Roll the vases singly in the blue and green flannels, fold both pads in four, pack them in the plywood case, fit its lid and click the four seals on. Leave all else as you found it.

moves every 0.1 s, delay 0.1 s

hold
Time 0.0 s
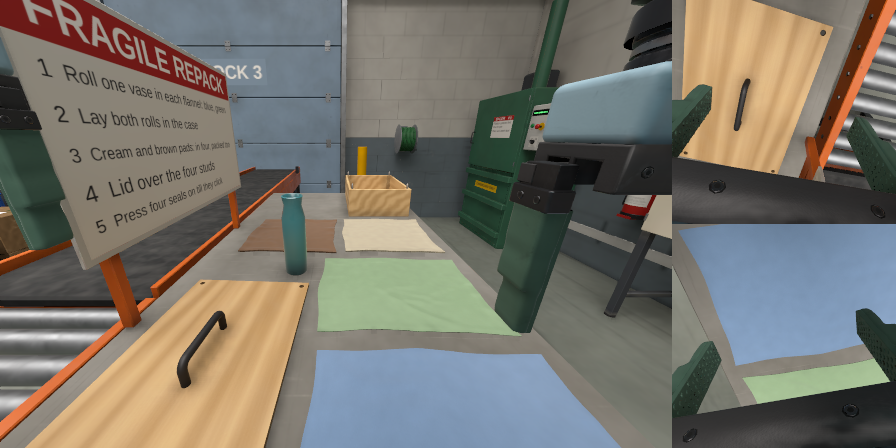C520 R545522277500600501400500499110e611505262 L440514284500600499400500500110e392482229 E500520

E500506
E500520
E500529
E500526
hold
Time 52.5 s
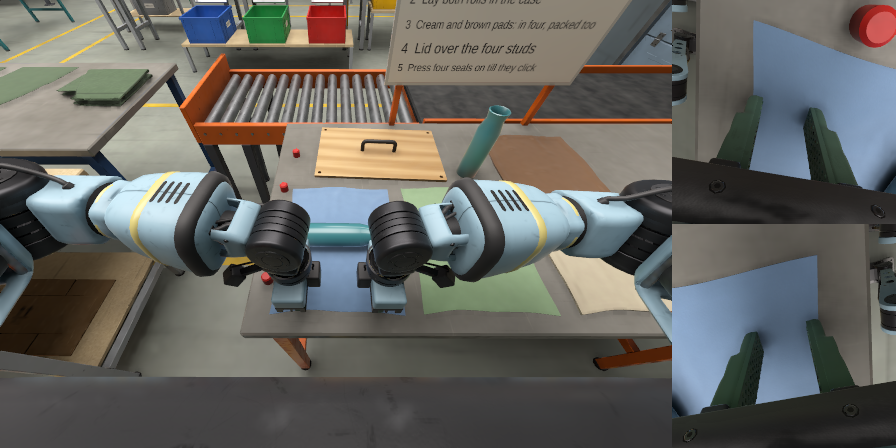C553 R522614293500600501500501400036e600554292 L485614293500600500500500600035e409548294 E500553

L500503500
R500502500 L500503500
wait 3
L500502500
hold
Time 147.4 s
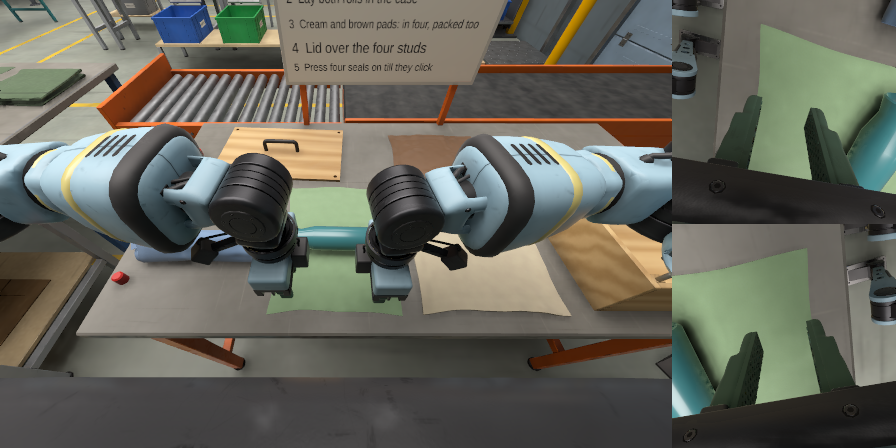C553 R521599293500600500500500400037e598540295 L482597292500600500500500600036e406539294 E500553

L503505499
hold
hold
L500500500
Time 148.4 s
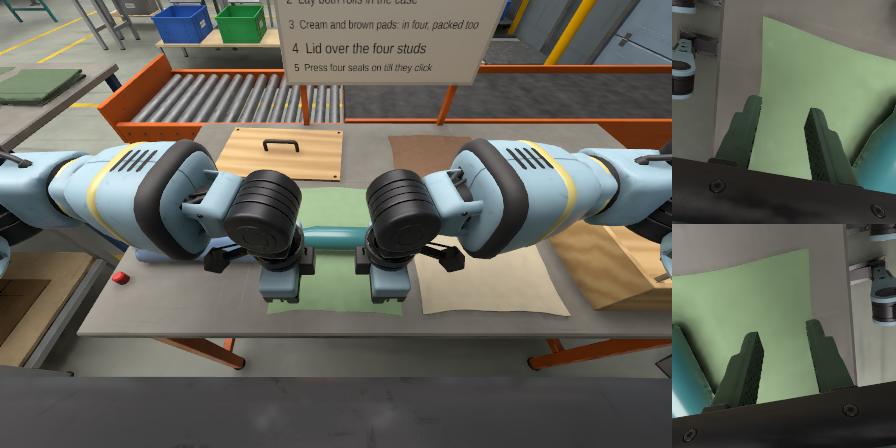C553 R521603293500600500500500400034e598542295 L483603292500600500500500600036e407543294 E500553

R501516499 L500518500
R500516499 L500517499
R500514499499500500500 L500514500
R500511500 L500511500
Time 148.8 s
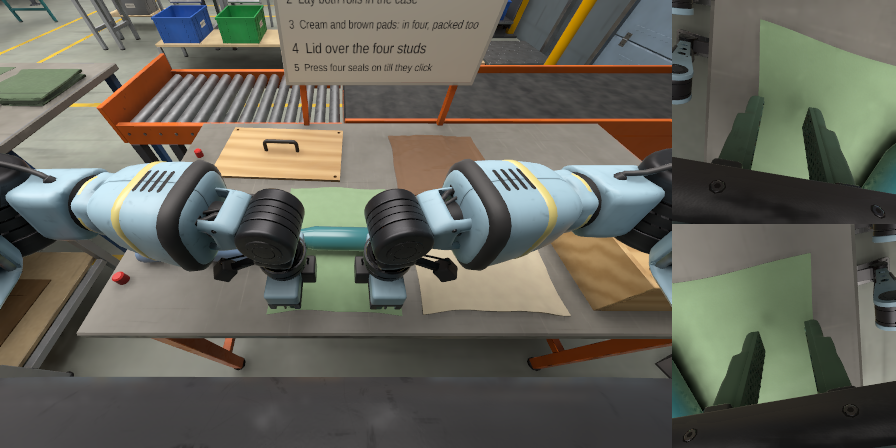C553 R521609293500600500500500400034e598545295 L484609292500600499500501600033e407546294 E500553

R500508500 L500508500
R500505500 L500505500
R500502500
hold
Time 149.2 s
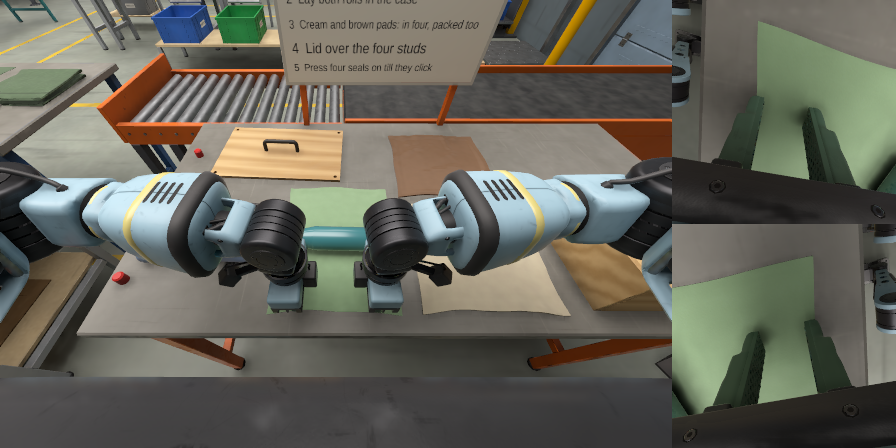C553 R521613293500600499500499400034e598548294 L484613292500600499500501600033e407549293 E500553

L500500500
hold
L500501500
R500501500 L500502500
R500503500 L500502500
R500503500 L500502500
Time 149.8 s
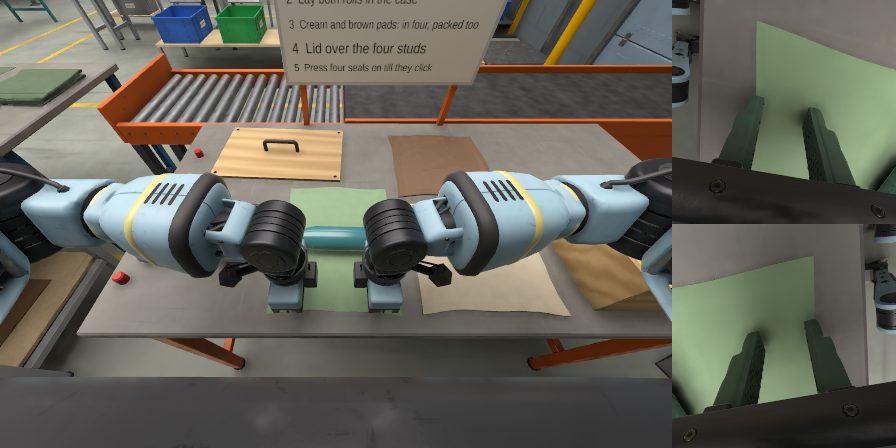C553 R521613293500600499500499400034e598548294 L484614292500600499500501600033e407549293 E500553

R500503500 L500503500
R500503500 L500503500
L500504500
hold
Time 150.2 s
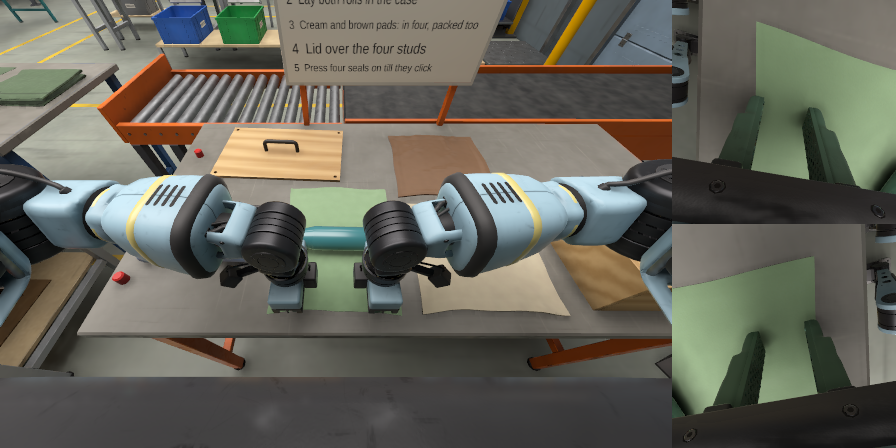C553 R521614293500600499500499400033e597548294 L484614292500600499500501600033e407549293 E500553

R500503500499500500494 L500503500500500500494
R500503501 L500503501
R500503501499500500495 L500503502500500500494
R500503502 L499502503500500500497
R500503502500500500497 L499502503500500500494
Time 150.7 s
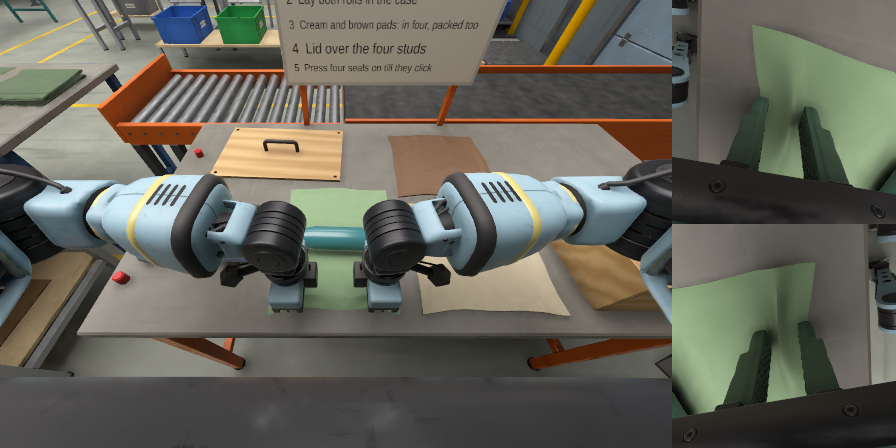C553 R521614293500600499500499400023e597548294 L484614293500600499500501600027e407549294 E500553

R500503503 L500503503
R501502502499500500495 L500503503500500500495
R501502502 L499503503
R500503502500500500496 L499502503500499500496
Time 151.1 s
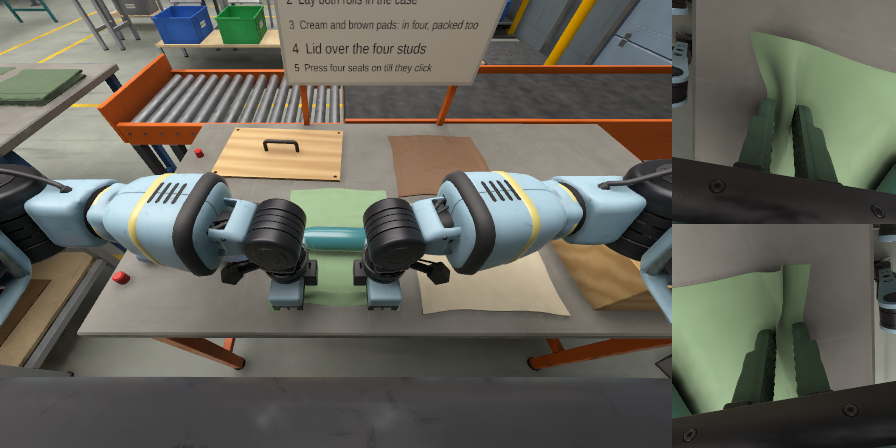C553 R521614294500600499500499400015e598548294 L484614293500600499500501600016e407549294 E500553

R500503503 L499503504
R500503503500500500497 L500503504500500501496
R500503504 L500503504
R501503504499500500497 L500503504500500500497
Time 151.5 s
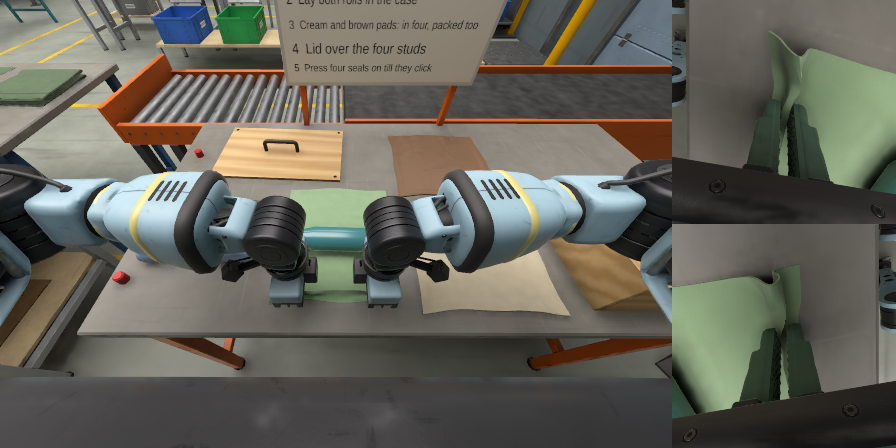C553 R520614295500600499501499400007e598548295 L484614295500600499500501600008e407549294 E500553

hold
R501503501500500499497 L499502502
hold
L499503501
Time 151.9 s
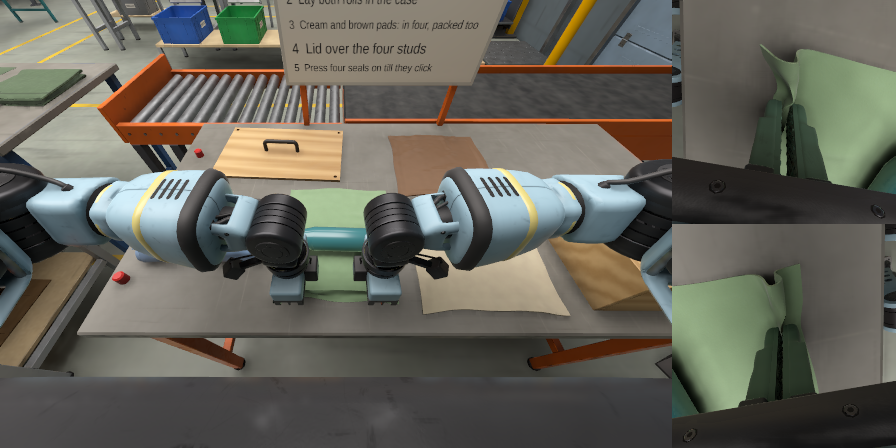C553 R521614296500600499501499400002e597548294 L484614295500600499500501600007e407549294 E500553

R501503501500501500504
hold
R500503501500500500500
hold
hold
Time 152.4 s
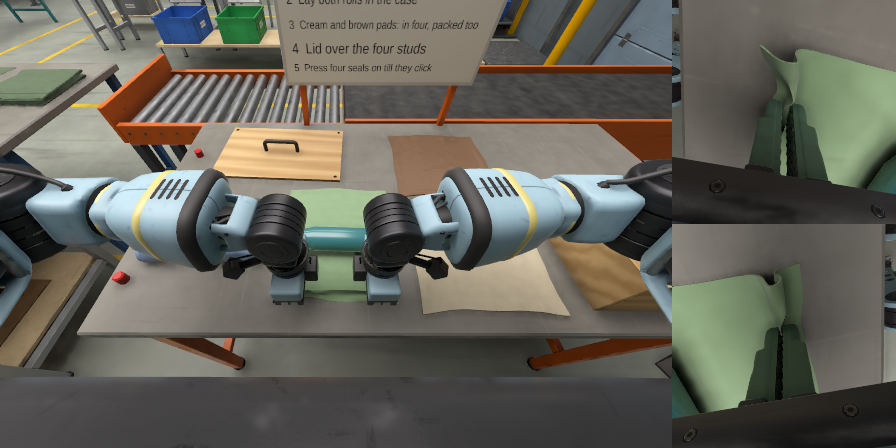C553 R520614296500600499500499400002e597548294 L484614295500600499500501600007e407549294 E500553

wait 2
R501499501 L499499501
R501495501 L499495502
R500490502 L500491502
R500488502 L500489501
R500488503 L500488502
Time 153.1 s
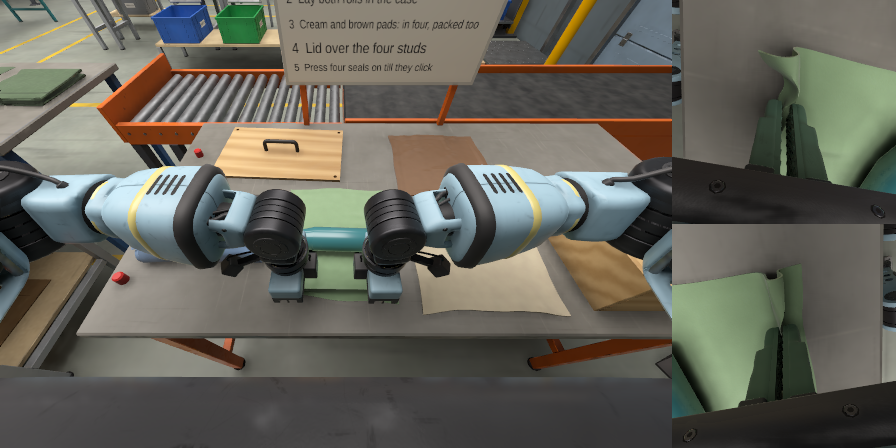C553 R521611296500600499500499400002e598547294 L484612296500600499500501600007e407548293 E500553

R500487504 L500487504
R499486505 L501487505
R499486506 L500486506
R500486507 L500486507
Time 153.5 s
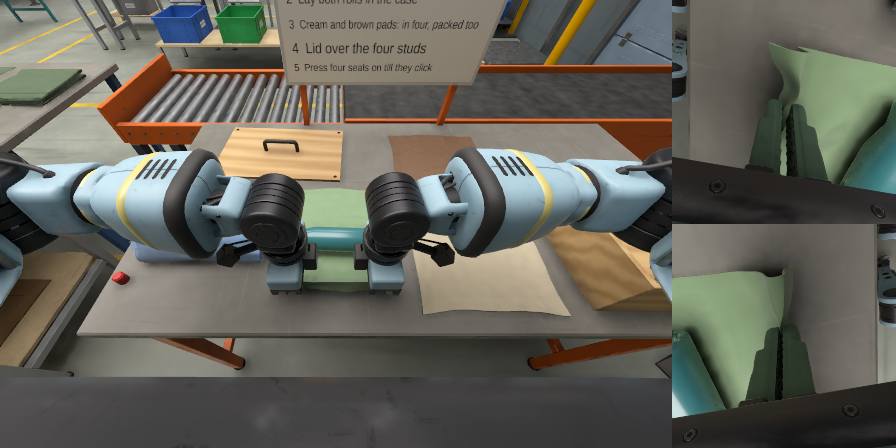C553 R520605298500600499500499400002e598543295 L484606297500600499500501600007e407544294 E500553

R500485508 L500485509
R499485510499500500500 L501486509499500500500
R499487512497500500500 L501487511497500500500
R500487513495500500500 L500487513496500500500
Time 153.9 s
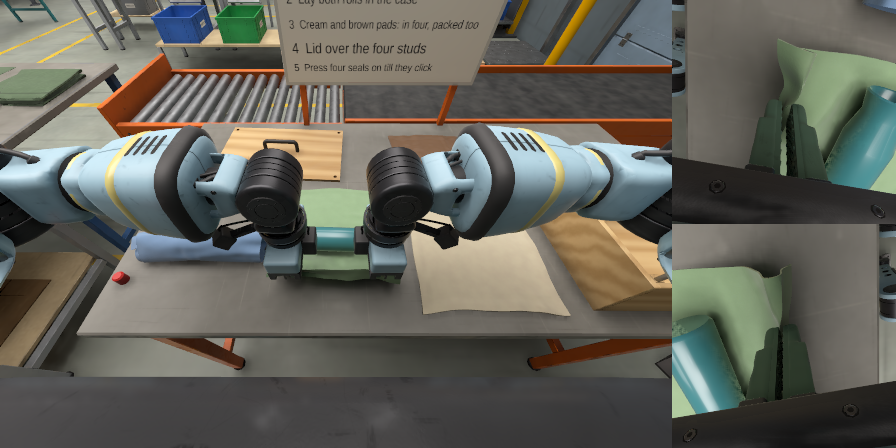C553 R520599302500600498500498400002e598541295 L484600301500600498500502600007e407542294 E500553

R500488514495500500500 L500488514495500500500
R500489515493500500500 L500489515493500500500
R500491516492500500500 L500491516491500500500
R500493518491500500500 L500493517491500500500
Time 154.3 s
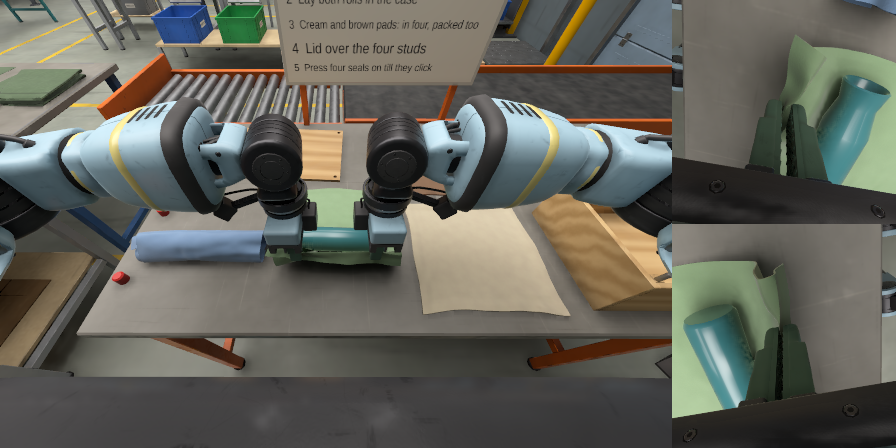C553 R520594308500599489500489401002e596539296 L484595307500599490500510599007e409540295 E500553

R500494519491500500500 L500495517491500500500
R500496519490500500500 L500497518490500500500
R500499518490501500500e485500505 L500499518490500500500
R500501518491500500500 L500501518491500500500e515500505
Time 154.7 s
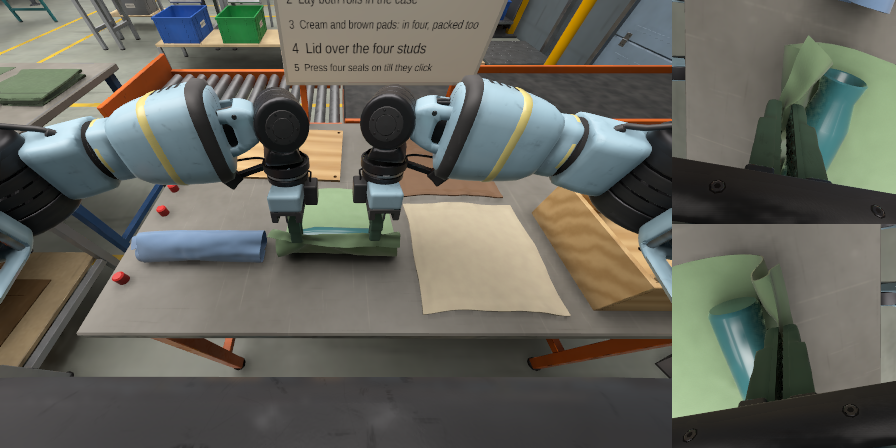C553 R520591316500597475501475403002e591539298 L484592315500597475500525597007e414540297 E500553

R501502518491500500500 L499502517491500500500
R500504517491500500500 L499504516491500500500
R500507516492500500500 L500507516492500501500
R500509515494500500500 L500508514493500501500
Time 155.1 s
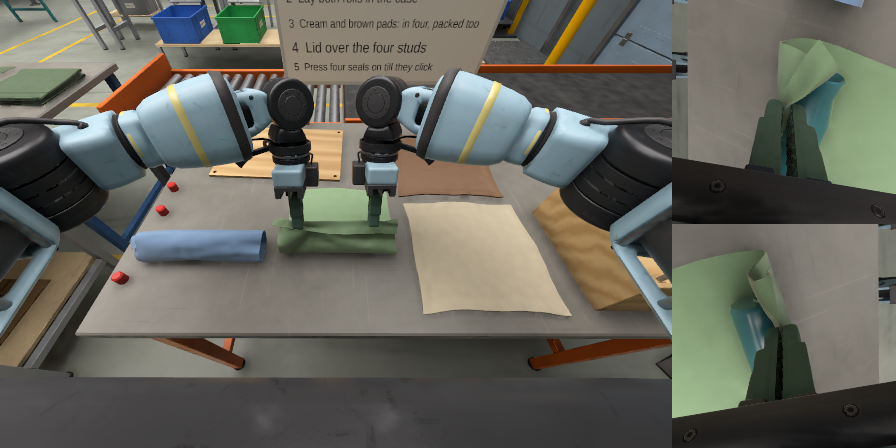C553 R520591323500592461500461408002e583540299 L484592322501592461500539592006e421541299 E500553

R500509512494500500500 L500508512494500500500
R500509510495500500500 L499510510496500500500
R500511509496500500500 L499511509497500500500
R501511507 L500511507497500500500
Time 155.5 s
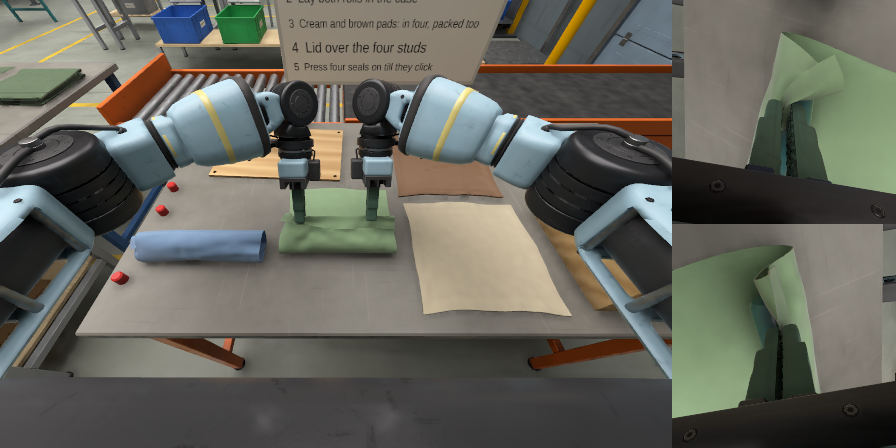C553 R520595329500588452501452412002e575543300 L484596328500588452500548588006e429544300 E500553

R500511505499500500500 L500510505
R500510503499500500500 L500510502
R500509501 L500509501500500500500
R500505500
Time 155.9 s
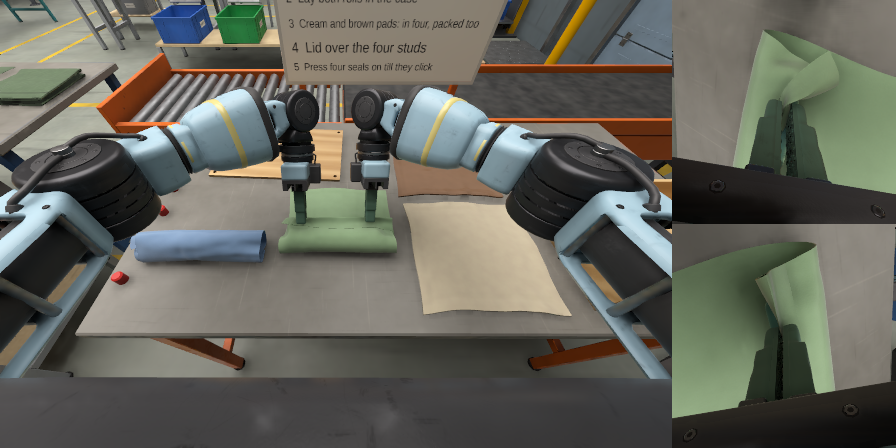C553 R520600331500586449501449414002e571546301 L484601330500586450500550586006e433546300 E500553

L500501500
L500500500
hold
hold
R500501501500501499512 L500500501500500500508
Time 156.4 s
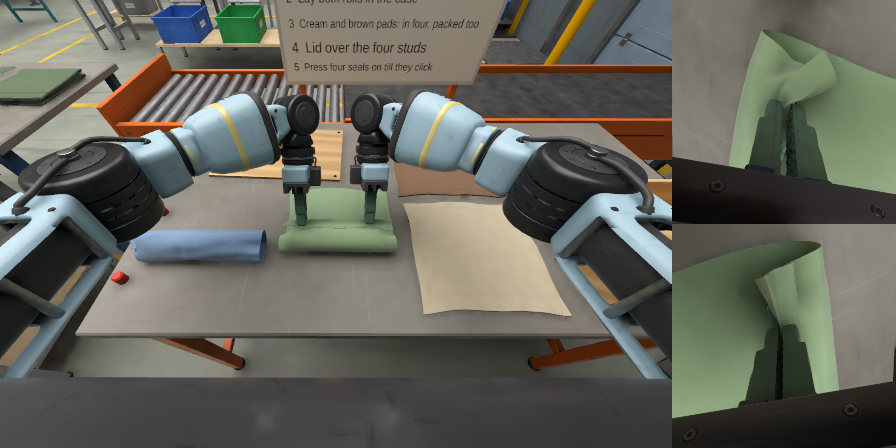C553 R520601331500586450501450414002e570547301 L484602330500586450500550586006e433547300 E500553

R500501502501501499520 L500500502501500501516
R500500504502500500500 L500501504503500501500
R501500505504500500508 L500501505504500500508
R500501507507500500500 L500501507506500500500
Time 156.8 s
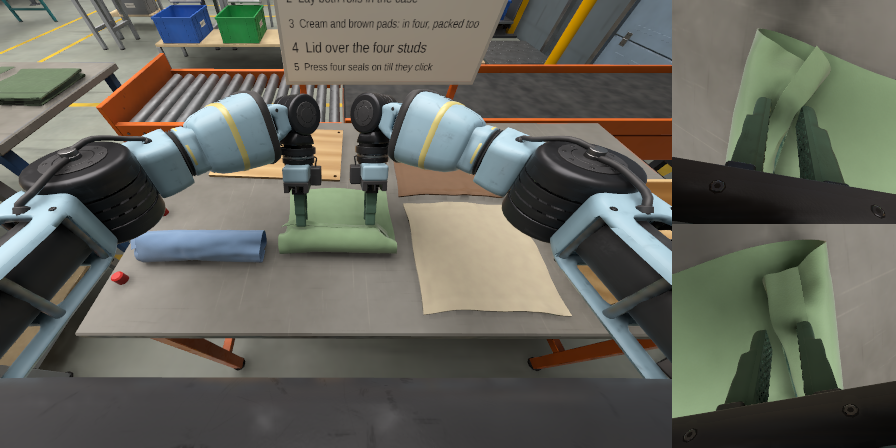C553 R520601333500587452500452413028e571546301 L484602331500588452499548588029e433547300 E500553

R500501509509500500500e508492500 L500500509509501500500
R500500510511500500500 L500499511511500500500
R500497511512500500500 L500498512513500500500
R500492512513500500500 L500492512514500500500e488487500
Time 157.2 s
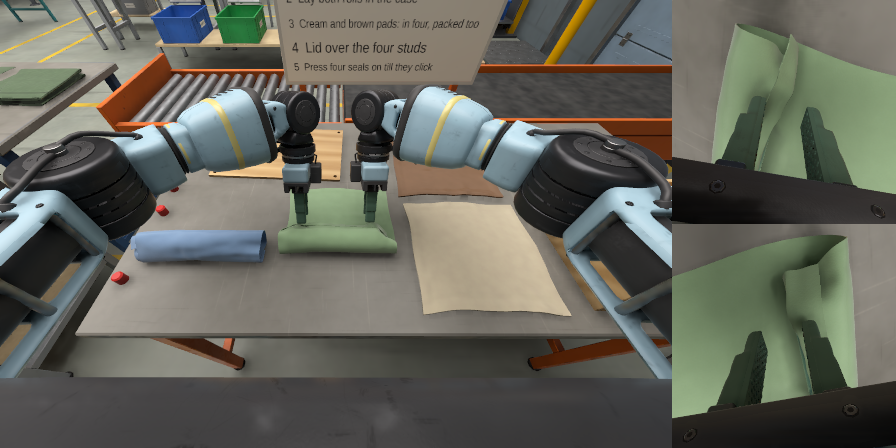C553 R520601337500594465500465406030e575543301 L484602336500594465499535594030e430545300 E500553

R500487511513499500507 L499486511513500500504
R500484505511500500500 L497484505510500499500
R499483500509500500514 L494484500507500499504
R498479497511500500500 L490480498507500500500
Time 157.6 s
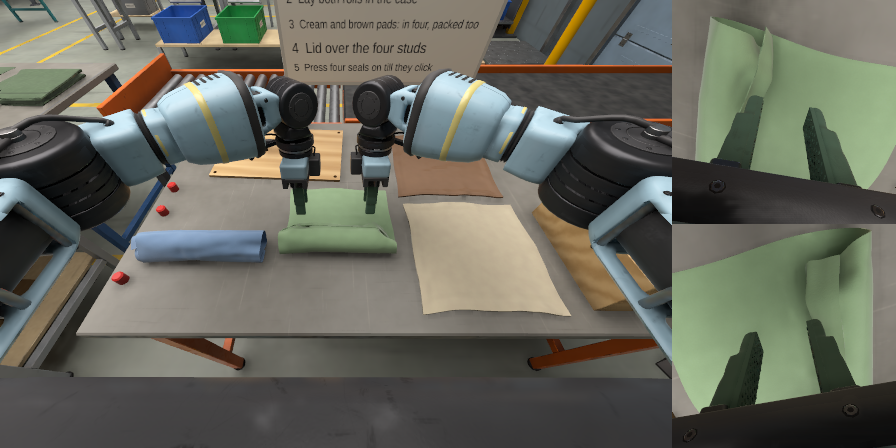C553 R520597340500598481500481402037e579539300 L483598339500598481500519598034e425540300 E500553

R497478493512500500508 L487477497508500500506
R495484490512500500500 L483479495507500500500
R494493488512500500507 L480484494506500500505
R491499484511500500500e509492497 L477487494504500500500e474489491
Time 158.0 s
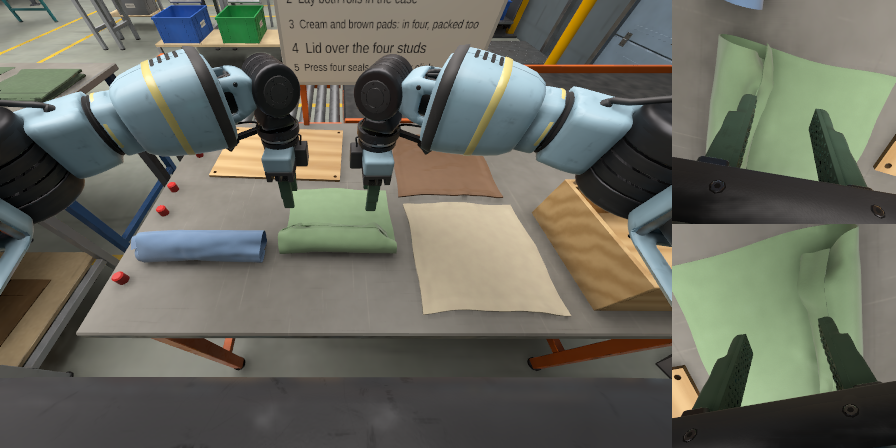C553 R519588338500600498500498400054e586534299 L478589338500600492500508600044e415535297 E500553

R488503479510500500507 L476488493502500500505
R486504476509500500500 L473490493502500500500
R484505475509500500507 L471492493502500500504
R483507477510500499500 L474494493502500500500
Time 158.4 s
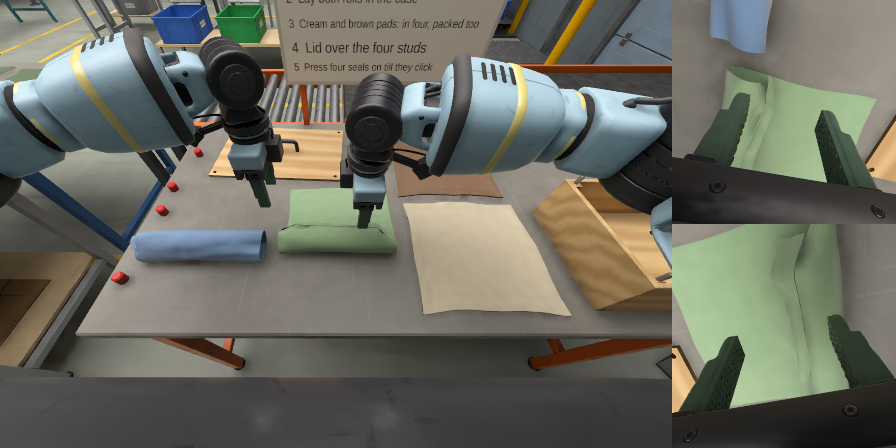C553 R513589327500599517500517401074e588531298 L465583334500600498500502600058e400531291 E500553

R484508481510500499508 L477496494
R485508487510499500500 L482498495501500501500
R487510493511499500506 L487500497
R489512497511500500500 L494501498
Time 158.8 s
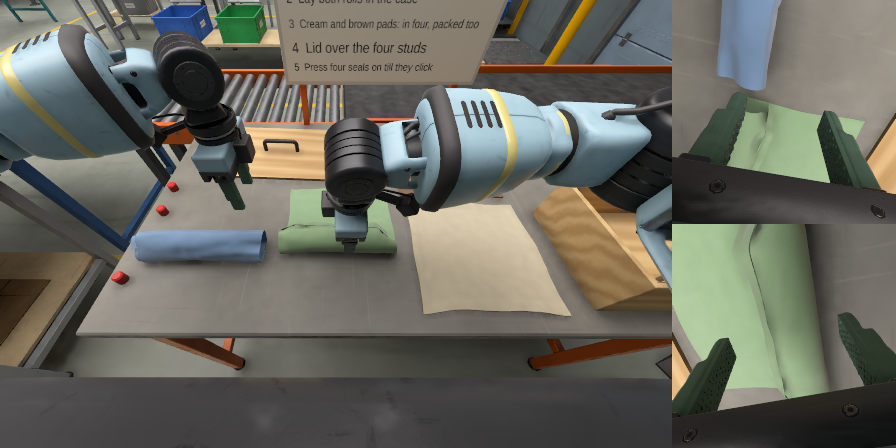C553 R507592320500595530500530405083e584532299 L457581332500600500500500600058e394531287 E500553

R492513499510500500500 L498500500500500500503
R494512500508500500500 L500500500
R496509501506500500500e493501501
hold
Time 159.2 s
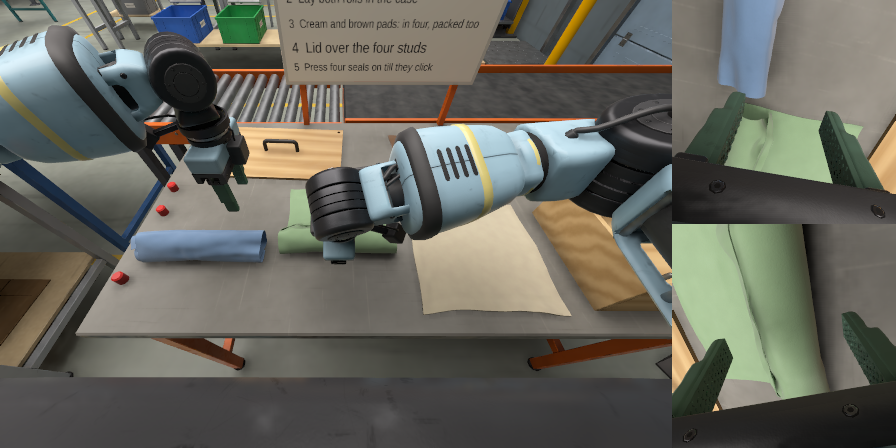C553 R503597320500590544500544410089e579534300 L455581331500600500500500600061e393531286 E500553

R499501500501500500503
hold
hold
hold
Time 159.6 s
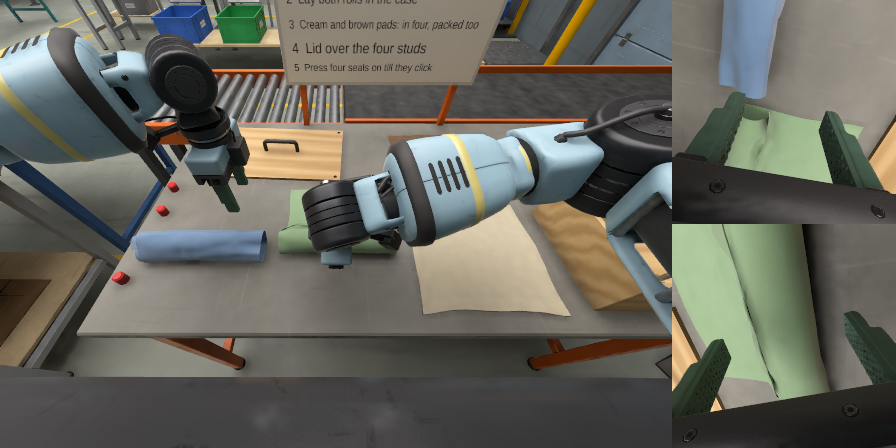C553 R502599320500588547500547412092e578534300 L455582331500600500500500600061e393532286 E500553

hold
R500504502501500500500
R500508503503500500500
R501513505505500500500
R500515507506500500496
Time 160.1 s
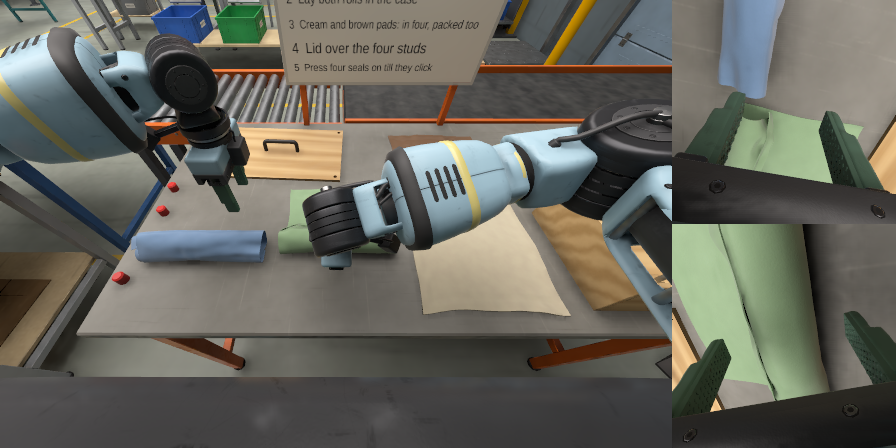C553 R502601321500587550500550413092e578536301 L455582331500600500500500600061e393532286 E500553

R500514507505500500500
R500511506502500500494
R501508505
R500506505500500500494
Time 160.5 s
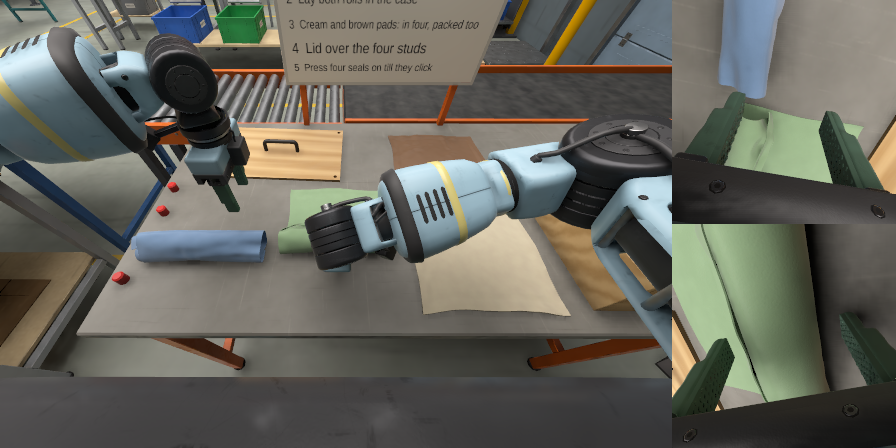C553 R502607324500584554500554416086e577540301 L455582331500600500500500600061e393532287 E500553

R500507506
R500507506501500500494
R500507506
R500507506502500500494
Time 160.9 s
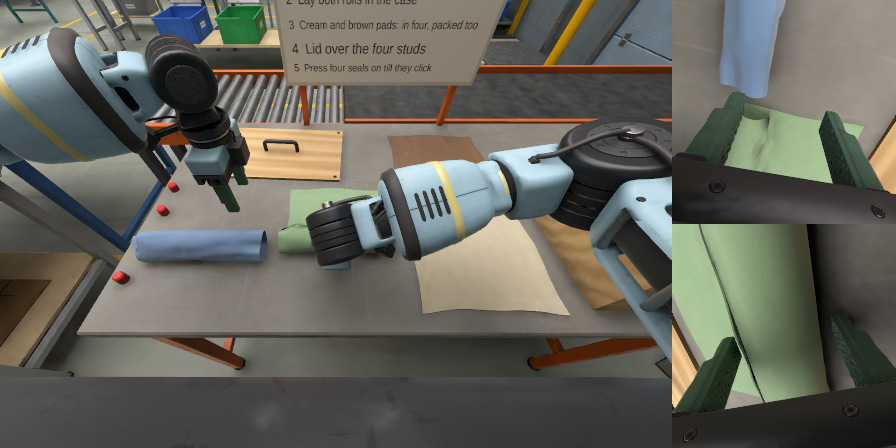C553 R502608325500585553501553415074e577540301 L455582331500600500500500600061e393532287 E500553

hold
R500506505502501500494
hold
R500504504502500500494
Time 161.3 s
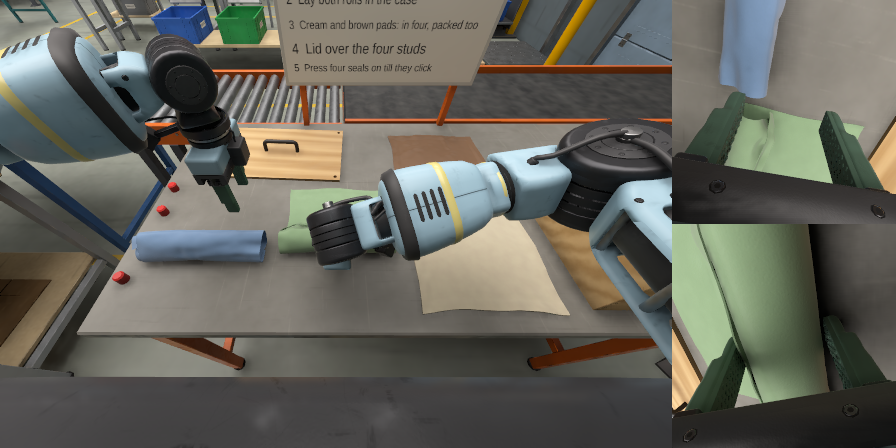C553 R502608325500585553501553415062e577541301 L455582331500600500500500600061e393532287 E500553

hold
R500503502501501500494
hold
hold
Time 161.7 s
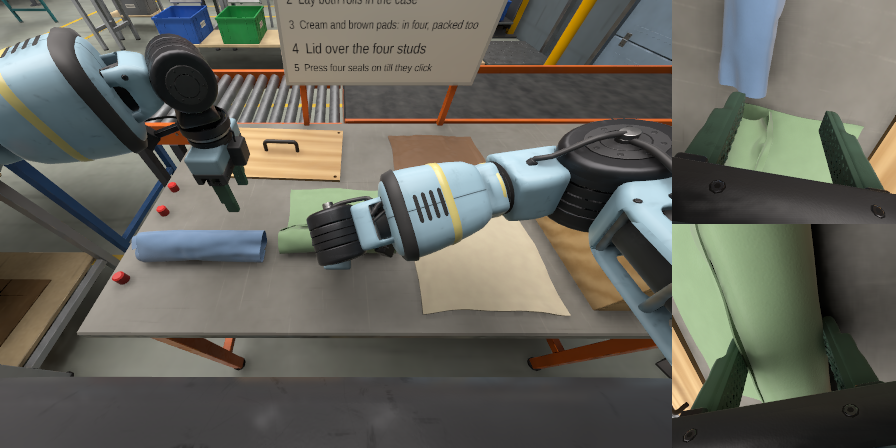C553 R503609326501584554500554416056e577541301 L455582331500600500500500600061e393532287 E500553

hold
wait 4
R500502501497500501500
R500501501494500501500
R500499500490500500500
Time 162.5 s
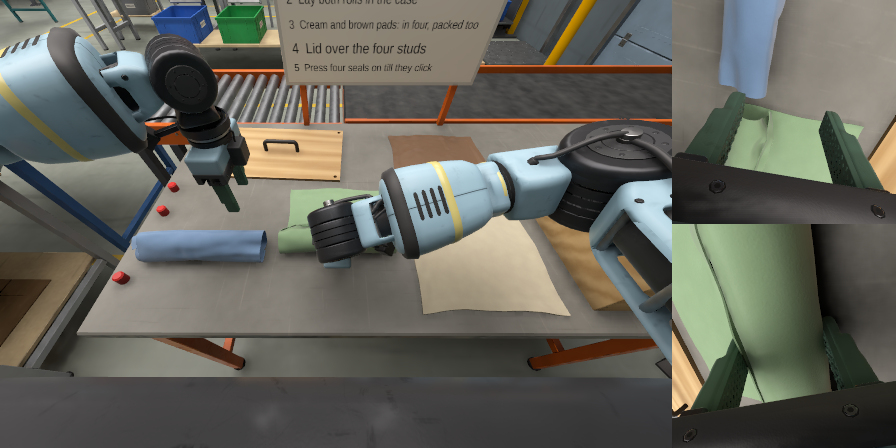C553 R503609326500586552500552414056e577541301 L455582331500600500500500600061e393532286 E500553

R500498499486500500500
R499498498485500500500
R499498497485500500504
R499498497485500501500e500499500
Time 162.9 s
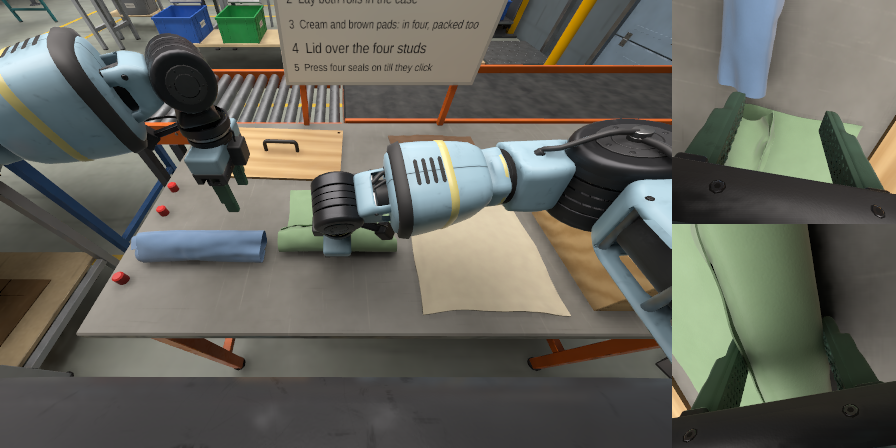C553 R502608325501594533500533406055e578540300 L455582331500600500500500600061e393531286 E500553

R500498498485500501500
R500498499486500500500
R500499499486500500500
R500499499486500500500
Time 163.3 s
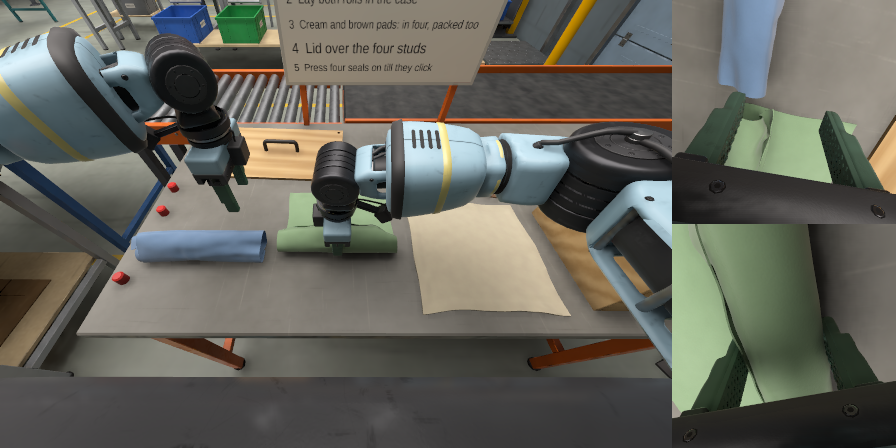C553 R502608324500599511500511401055e577541300 L455582331500600500500500600061e393531286 E500553

R500499498486500500500
R499498498486500500500
R499497499486501500500
R500498498485500500500
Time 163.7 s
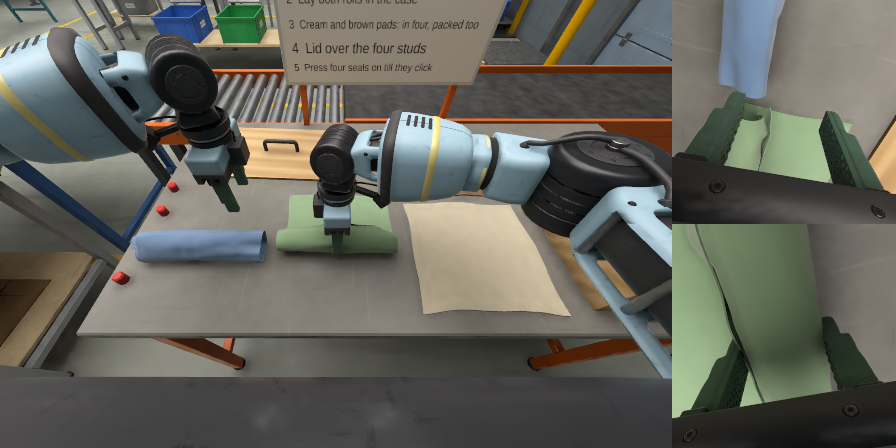C553 R502607324500599489500489401055e574544301 L455582331500600500500500600061e393531286 E500553

R500499498485500500500
R500499499486500500500
R500499499486500500500e485504500
R500499499486500500500
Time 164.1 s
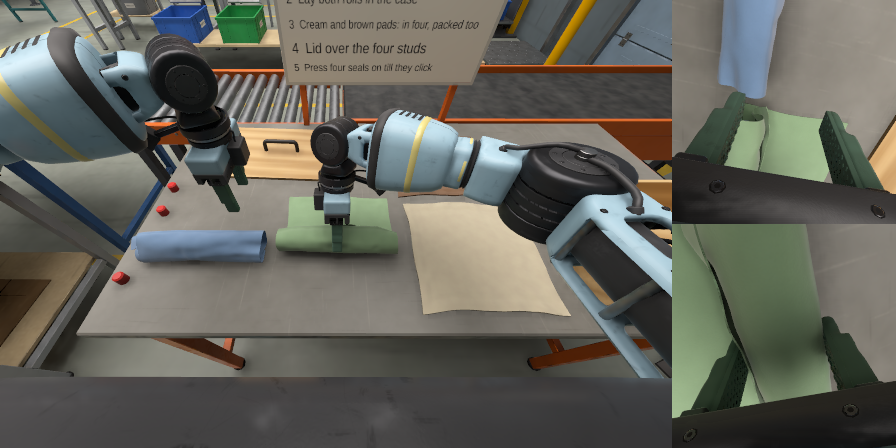C553 R502607323500594467500467406055e569547301 L455582331500600500500500600061e393531286 E500553

R500499499486500500500
R500500498487500500500
R500501499488500500500
R500501499491500500500
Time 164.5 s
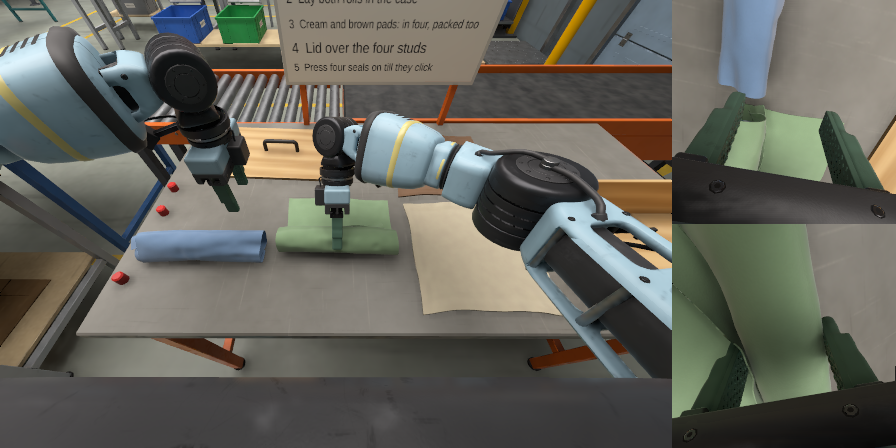C553 R502607322500585448500448415055e561550300 L455581331500600500500500600061e393531286 E500553

R500501499494500500500
hold
hold
hold
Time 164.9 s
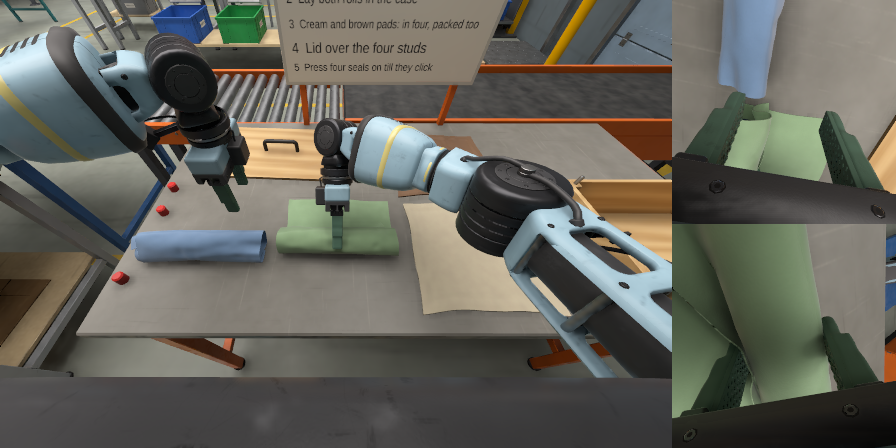C553 R502608322500581442500442419055e556552299 L455581331500600500500500600061e393531286 E500553

R500499499499500499510
R500499498499500499521
R500498497500500500500
R501499498501501500517
R501499500503501500500
